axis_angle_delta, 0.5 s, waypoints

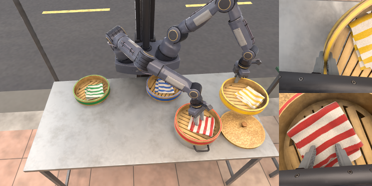R 566 274 838, 29 24 -93, 63 -78 0, 44. L 321 565 911, 0 0 -100, 100 -6 0, 6. Base. Camera 1144 -93 1796, -65 2 -76, 6 100 -2

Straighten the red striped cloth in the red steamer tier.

right position: 0.0 -1.3 0.0; rotation: -0.35 -0.59 0.73 0.7; gripper: 4.5
left position: 0.0 0.0 0.1; rotation: 0.03 -1.00 0.00 0.6; gripper: 0.0
base: 0.0 0.0 0.0
